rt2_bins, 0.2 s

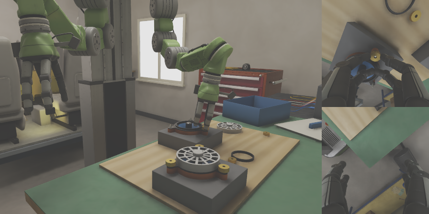R 357 -502 235, 15 2 -99, 78 -61 11, 126, tips 18 -74 147, 18 74 147, -18 74 147, -18 -74 147. L 475 -39 98, -14 -10 -99, 55 -84 1, 18, tips 18 17 147, 18 -18 146, -18 -7 143, -18 5 142. Base. Camera 907 -726 351, -65 72 -23, 74 67 1

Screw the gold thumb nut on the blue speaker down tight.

0 128 128 128 128 128 128 0 128 128 128 128 128 128 128 128 128 128 128 128 128 129 128 128 128 122 248 127 135 131 129 119 132 128 124 130 128 132 130 128 128 128
